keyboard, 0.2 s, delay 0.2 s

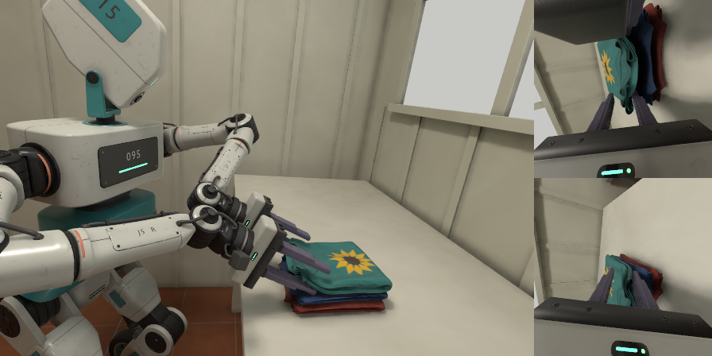R 133 359 510, 89 44 14, -43 90 -7, 42. L 112 359 642, 89 44 14, -43 90 -7, 42. Base. Camera 434, 3 29 96, 100 -9 0

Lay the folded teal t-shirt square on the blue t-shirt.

R> a8 s1 L> a8 s1
